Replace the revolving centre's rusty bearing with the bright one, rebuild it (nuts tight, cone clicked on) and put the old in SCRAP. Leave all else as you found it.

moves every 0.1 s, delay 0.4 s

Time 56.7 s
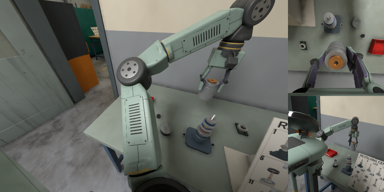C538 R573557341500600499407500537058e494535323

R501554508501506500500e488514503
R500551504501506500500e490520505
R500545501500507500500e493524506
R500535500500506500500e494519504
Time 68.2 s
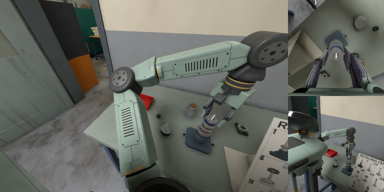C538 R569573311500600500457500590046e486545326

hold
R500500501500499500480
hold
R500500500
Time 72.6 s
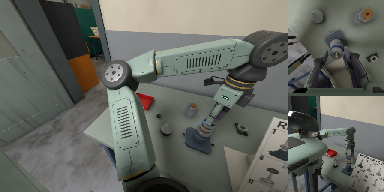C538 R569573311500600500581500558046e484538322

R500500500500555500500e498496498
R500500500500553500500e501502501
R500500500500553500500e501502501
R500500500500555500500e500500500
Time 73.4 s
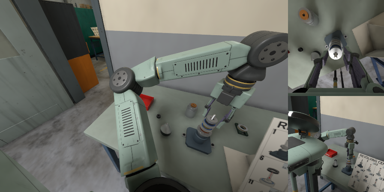C538 R569573311500600500561500421046e486544326

R500500500500554500500e500500500
R500500500500554500500e499498499
R500500500500554500500e498497498
R500500500500553500500e501502501
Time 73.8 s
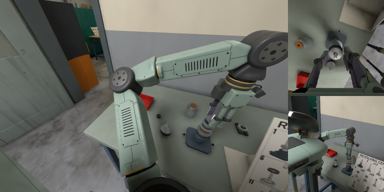C538 R569573311500600500488500401046e486544325

R500500500500554500500e501502501
R501500500500555500500e500499500
R500500500500553500500e500499500
R500500500500554500500e500500500
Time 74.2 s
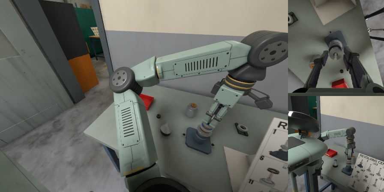C538 R569573311500600500422500437046e486544325

R500500500500554500500e499497498
R500500500500554500500e501500500
R500500500500554500500e502503502
R500500500500554500500e504509505
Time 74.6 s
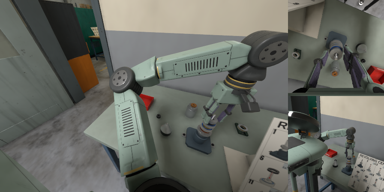C538 R569573311500600500402500519046e486544326

R500500500500551500500e503505503
R500500500500532500500
R500500500500513500500
hold
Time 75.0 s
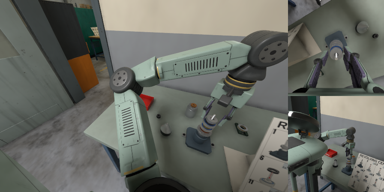C538 R569573311500600500442500582046e486544326

R500500500500500500500
R500500500500500500480
hold
hold
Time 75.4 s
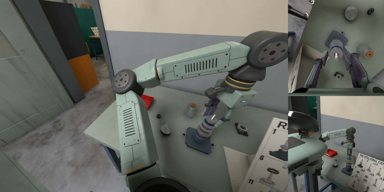C538 R569573311500600500487500599046e487546327

R500500500500499500500
R500500499500495500500
R500500499500477500500e492485491
R500500499500456500500
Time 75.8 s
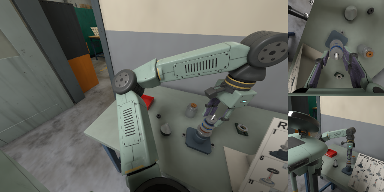C538 R569573311500600500487500599042e488547327

R500500499500444500500
R500500499500441500500e492479487
R500500499500442500500e497491494
R500500499500443500500e499496497
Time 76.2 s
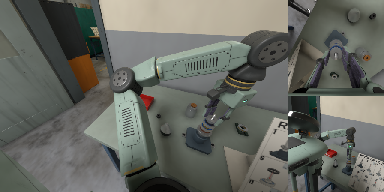C538 R569573311500600500467500594037e486544326

R500500499500441500500e499497498
R500500499499441500500e499499500
R500500499499441500500e500500500
R499500499500442500500e499498498
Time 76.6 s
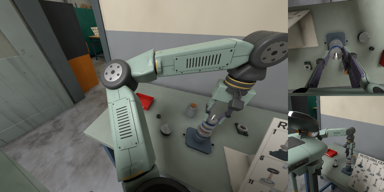C538 R569573311500600500413500549036e483536320

R499500499500442500500e500501500
R499500499500442500500e500502501
R499500499500441500500e500503502
R499500499500442500500e500501501
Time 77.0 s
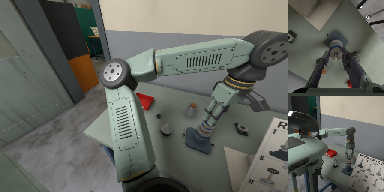C538 R569573311500600500409500459036e483535320

R499500499500441500500e499498499
R499500499500441500500e499500500
R499500499500443500500e500502501
R500500499500442500500e500502501
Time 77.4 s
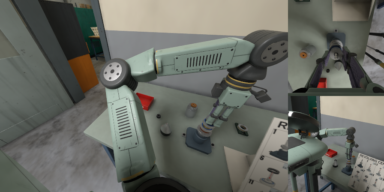C538 R569573311500600500468500405036e483535320

R500500498500441500500e500501500
R500500498500442500500e499499499
R500500498500443500500e498497498
R500500499500442500500e499500500
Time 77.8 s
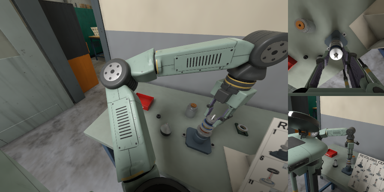C538 R569573311500600500539500408036e483535320

R500500499500442500500e501504503
R500500499500442500500e501504503
R500500499500442500500e498496497
R500500499500445500500e499497498
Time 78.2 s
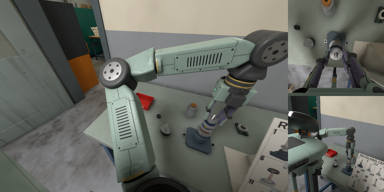C538 R569572311500600500594500467036e483534319

R500500499500465500500e500501501
hold
hold
R500500499500500500500
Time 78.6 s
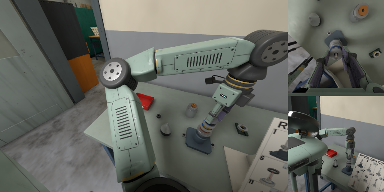C538 R569572311500600500583500556036e483534319

hold
R500500499500500500510
R500500499500501500508
R500500499500505500500
R500500500500522500500
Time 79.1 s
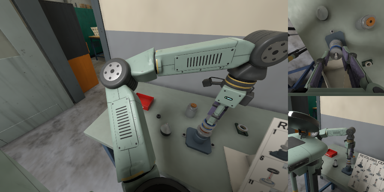C538 R569572311500600500569500572036e483535320

R500500500500541500500
R500500500500551500500
R500500500500553500500e508519511
R500500500500554500500e503507504
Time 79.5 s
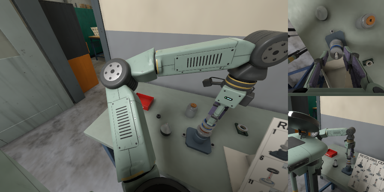C538 R569572311500600500571500571045e483535320

R500500500500554500500e501501501
R500500500500553500500e500499500
R500501500500554500500e499497498
R500500500500554500500e501501500
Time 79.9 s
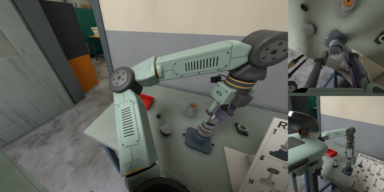C538 R569572311500600500599500513045e486543325

R500500500500553500500e502503502
R500500500500553500500e500500500
R500500500500555500500e498496498
R500500500500554500500e499498499
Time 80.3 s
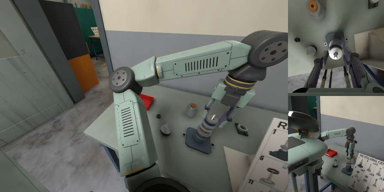C538 R569573311500600500580500440045e486543325

R500500500500553500500e500500500
R500500500500554500500e500502501
R500500500500553500500e501502501
R500500500500554500500e500502501
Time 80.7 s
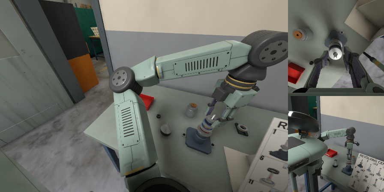C538 R569572311500600500515500401045e486543325

R500500500500553500500e499498499
R500500500500553500500e498496498
R500500500500554500500e501501501
R500500500500553500500e501502501
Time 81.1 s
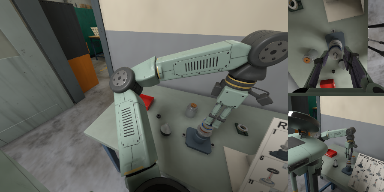C538 R569572311500600500435500424045e486544326

R501500500500553500500e500499499
R500500500500554500500e500499499
R500500500500554500500e500500500
R500500500500554500500e500501501
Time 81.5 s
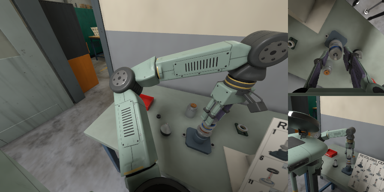C538 R569573311500600500400500491045e486544326

R500500500500554500500e503505503
R500500500500554500500e502503502
R500500500500550500500e504507504
R500500500500531500500
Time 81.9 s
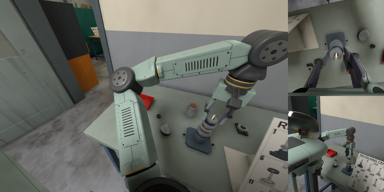C538 R569572311500600500423500563045e486544325

R500500500500512500500
hold
R500500500
R500500500500500500480
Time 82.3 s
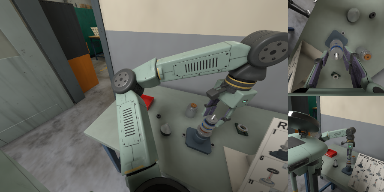C538 R569572311500600500483500599045e487546327

hold
hold
R500500499500499500500
R500500499500495500500
R500500499500477500500
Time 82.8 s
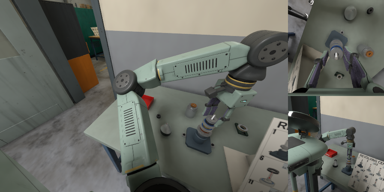C538 R569572311500600500488500599043e488547327

R500500499500456500500e488474485
R500500499500444500500
R500500499500442500500
R500500499500441500500e494485490
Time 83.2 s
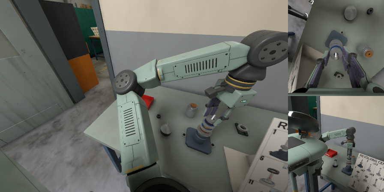C538 R569572311500600500486500599037e488547327

R500500499500442500500e499497498
R500500499499442500500e501502501
R500500499499442500500e500501500
R500500499500442500500e499499499
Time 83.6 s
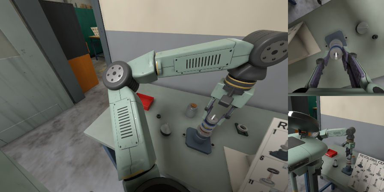C538 R569572311500600500425500566036e483536320

R499500499500441500500e498498498
R499500499499442500500e499500500
R499500499499442500500e500504503
R499500499500442500500e500504503
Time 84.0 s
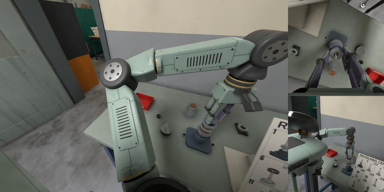C538 R569572311500600500400500491036e483535320

R499500499500441500500e499500500
R499500499500442500500e498498498
R499500499500443500500e499500499
R499500499500442500500e500504502
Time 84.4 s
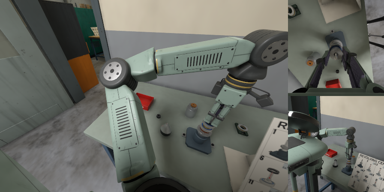C538 R569572311500600500440500420036e483535320

R499500498500442500500e500503502
R499500498500441500500e499499500
R499500498500442500500e499497498
R500500498500443500500e500499499
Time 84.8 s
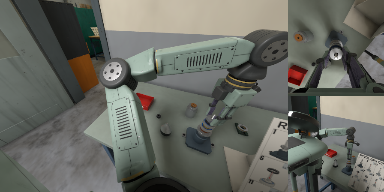C538 R569572311500600500519500402036e483535319

R500500498500442500500e500500500
R500500498500443500500e501503502
R500500498500443500500e500501501
R500500499499442500500e499499499
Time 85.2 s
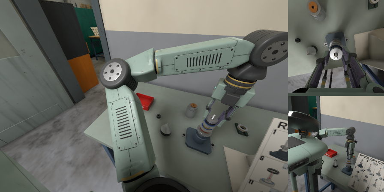C538 R569572311500600500585500448036e482535320

R500500499499445500500e496489492
R500500499500464500500
R500500499500486500500
hold
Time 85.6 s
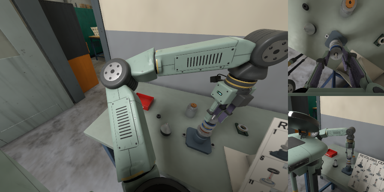C538 R569572311500600501596500527036e483535320

hold
R500500499500500500510
R500500499500504500509
R500500499500523500500
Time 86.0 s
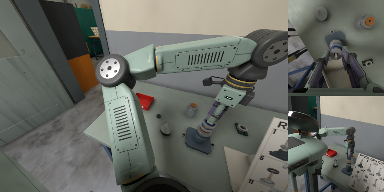C538 R569572311500600500570500571036e482531317

R500500500500544500500
R500501500499555500500e512534523
R500500500500557500500
R500500500500557500500e508517510
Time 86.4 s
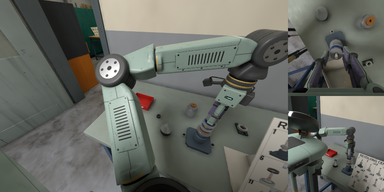C538 R569572311500600501571500570044e482531317

R500500500500557500500e501502501
R500500500500558500500e499497498
R500500500500558500500e500500500
R500501500500558500500e501501501
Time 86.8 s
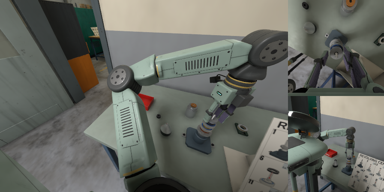C538 R569572311500600500599500517045e486543325

R500500500500557500500e500499500
R500500500500558500500e499498499
R500500500500557500500e500501500
R500500500500557500500e501502501
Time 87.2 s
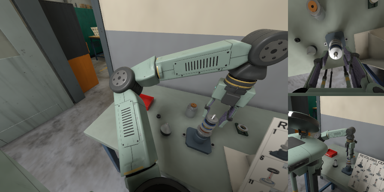C538 R569572311500600500579500439045e486544325

R500500500500558500500e500500500
R500500500500557500500e499498499
R500500500500557500500e500500500
R501500500500558500500e501502501
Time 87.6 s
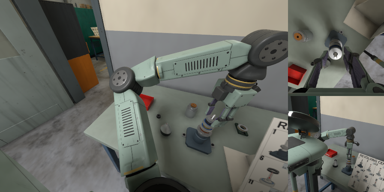C538 R569572311500600500510500401045e486544326

R501500500500558500500e500500500
R500500500500558500500e499498499
R499500500500557500500e499500500
R500500500500558500500e500502501
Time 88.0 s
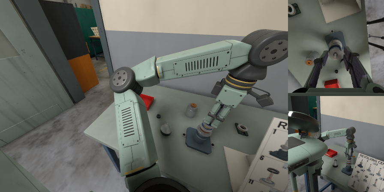C538 R569572311500600500426500432045e486544326

R500500500500558500500e500500500
R500500500500557500500e499498499
R500500500500558500500e500500500
R500500500500557500500e501502501
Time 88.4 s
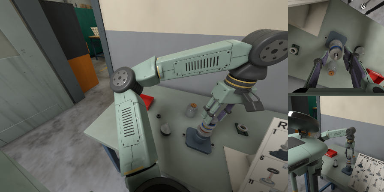C538 R569572311500600500400500508045e487544326

R500500500500553500500
R500500500500534500500e506511506
R500500500500513500500
R500500500
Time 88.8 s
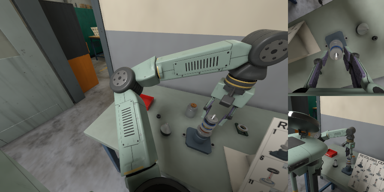C538 R569572311500600500438500579045e487544326

hold
R500500500500500500480
R500500500
hold
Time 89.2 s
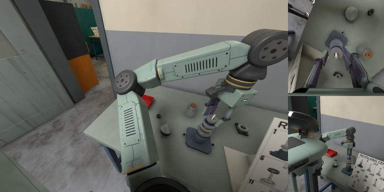C538 R569572311500600500485500599046e488547327

R500500500500499500500
R500500499500496500500
R500500499500479500500
R500500499500460500500
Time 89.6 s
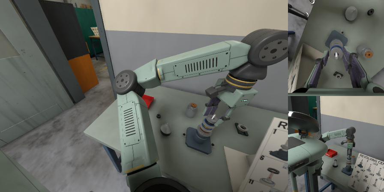C538 R569572311500600500485500599039e488547327

R500500499500449500500e487471483
R500500499499447500500
R500499499499446500500e493481488
R500499499500446500500e498494496
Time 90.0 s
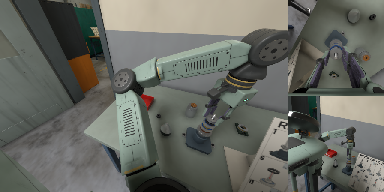C538 R569572311500600500466500594037e487546326

R500499499500446500500e498495496
R500499500499447500500e499497497
R499499500499447500500e499499499
R499499500500447500500e499500500
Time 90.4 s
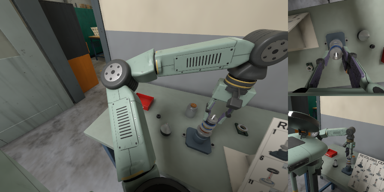C538 R569572311500600500411500545036e483536320

R499499499500447500500e499499500
R499498499500447500500e500502501
R499498499500447500500e500503502
R499498499500447500500e499501500
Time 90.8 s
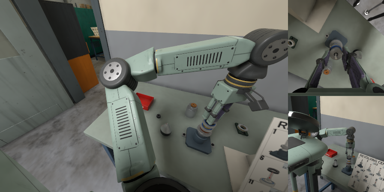C538 R569572311500600500404500472036e482535319

R499498499500446500500e499498499
R499498499500446500500e499500500
R498498499500446500500e498497498
R498497499500447500500e498496497
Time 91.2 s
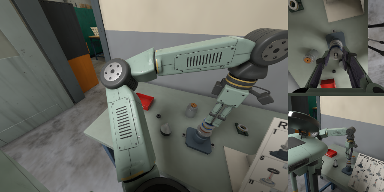C538 R569572311500600500441500419036e483535320

R498497499500448500500e499499499
R498497499500448500500e500502501
R498497499500447500500e500499499
R499498499500451500500e500499500
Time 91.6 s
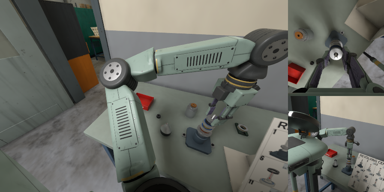C538 R569572311500600500514500401036e482535319

R499499500500468500500
R500500500499488500500
hold
R500500500500500500500
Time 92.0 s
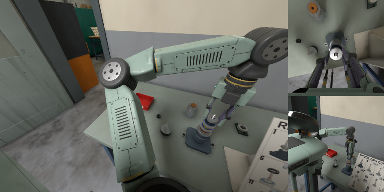C538 R569571311500600501584500445036e482534319

R500497500500502500500
R500483500500508500500
R500468501500515500500
R498466508501519500500
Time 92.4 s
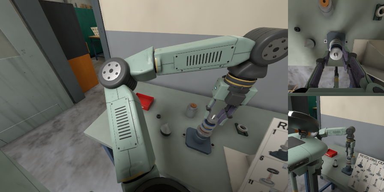C538 R569571311500600500593500462036e482534319

R495475517500520500500
R489488533500520501500e502517510
R485497546500520501500e497521510
R483504551500520500500e492516506
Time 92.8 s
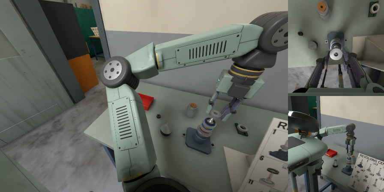C538 R569563312501600500586499449036e484533319

R483508553501520500500e489510502
R483513552501520500500e488508500
R483519551501520500500e488505498
R484526549501520500500e488502496
